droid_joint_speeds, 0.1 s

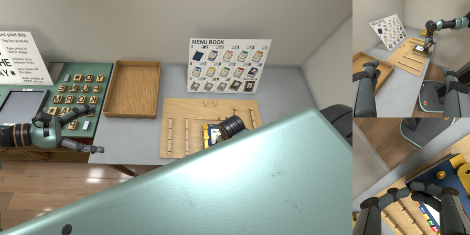R joints -33 15 119 7 -97 -27, 195 -315 63, -19 -12 -98, 80 55 -22, 1, tips 0 -11 130, 12 7 130, -12 7 131. L joints -2 37 122 96 -85 30, 381 144 355, 0 -87 -50, -100 0 0, 126, tips 0 75 145, 12 -74 147, -12 -74 147. Torso joints 875. Base. Camera 109 -23 816, 41 -16 -90, -37 -93 0

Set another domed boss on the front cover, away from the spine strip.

[0.02, -0.04, -0.02, -0.03, -0.01, -0.02, 1.00, 0.000, 0.000, 0.000, 0.000, 0.000, 0.000, 0.000, 0.000, 0.000, 0.00, 0.00, 0.00, 0.00, 0.00, 0.00, 0.00, 0.000, 0.000, 0.000, 0.000, 0.000, 0.000, 0.000, 0.000, 0.000, 0.000, 0.000, 0.000, 0.00]
